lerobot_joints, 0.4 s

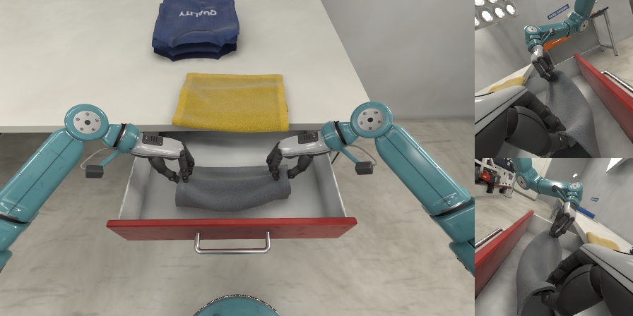R joints 42 33 -34 99 84 -75 -37, 457 -105 760, -21 23 -95, 25 95 18, 3, tips 14 38 123, 21 56 125, 4 56 125. L joints 38 36 -29 100 86 -77 -39, 452 133 761, -20 -24 -95, -27 94 -19, 2, tips 15 -35 126, 21 -52 126, 5 -52 126. Torso joints 199. Base. Head 0 56. Camera 187 0 1239, 56 0 -83, 0 -100 0
{"right_j1.pos": 41.7, "right_j2.pos": 33.2, "right_j3.pos": -34.2, "right_j4.pos": 98.9, "right_j5.pos": 84.2, "right_j6.pos": -75.4, "right_j7.pos": -37.3, "right_grip.pos": 3, "right_thumb_x.pos": 14.5, "right_thumb_y.pos": 37.9, "right_thumb_z.pos": 123.1, "right_index_x.pos": 20.6, "right_index_y.pos": 55.8, "right_index_z.pos": 124.9, "right_middle_x.pos": 4.1, "right_middle_y.pos": 56.5, "right_middle_z.pos": 124.6, "left_j1.pos": 38.1, "left_j2.pos": 36.0, "left_j3.pos": -29.5, "left_j4.pos": 100.4, "left_j5.pos": 85.9, "left_j6.pos": -76.6, "left_j7.pos": -39.1, "left_grip.pos": 2, "left_thumb_x.pos": 14.7, "left_thumb_y.pos": -34.9, "left_thumb_z.pos": 125.5, "left_index_x.pos": 21.0, "left_index_y.pos": -51.8, "left_index_z.pos": 126.0, "left_middle_x.pos": 5.0, "left_middle_y.pos": -51.9, "left_middle_z.pos": 126.1, "t1.pos": 198.7, "forward.pos": 0.0, "left.pos": 0.0, "turn_left.pos": 0.0, "pan.pos": 0.1, "tilt.pos": 56.1}

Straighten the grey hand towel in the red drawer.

{"right_j1.pos": 40.6, "right_j2.pos": 33.7, "right_j3.pos": -34.2, "right_j4.pos": 99.7, "right_j5.pos": 84.3, "right_j6.pos": -75.3, "right_j7.pos": -36.8, "right_grip.pos": 1, "right_thumb_x.pos": 16.6, "right_thumb_y.pos": 49.8, "right_thumb_z.pos": 119.1, "right_index_x.pos": 20.1, "right_index_y.pos": 45.9, "right_index_z.pos": 121.0, "right_middle_x.pos": 4.4, "right_middle_y.pos": 52.9, "right_middle_z.pos": 123.5, "left_j1.pos": 37.1, "left_j2.pos": 36.3, "left_j3.pos": -29.5, "left_j4.pos": 101.1, "left_j5.pos": 86.0, "left_j6.pos": -76.5, "left_j7.pos": -38.8, "left_grip.pos": 0, "left_thumb_x.pos": 16.8, "left_thumb_y.pos": -57.4, "left_thumb_z.pos": 117.6, "left_index_x.pos": 19.6, "left_index_y.pos": -39.4, "left_index_z.pos": 121.0, "left_middle_x.pos": 4.5, "left_middle_y.pos": -45.4, "left_middle_z.pos": 122.7, "t1.pos": 198.7, "forward.pos": 0.1, "left.pos": 0.1, "turn_left.pos": 0.0, "pan.pos": 0.1, "tilt.pos": 55.9}
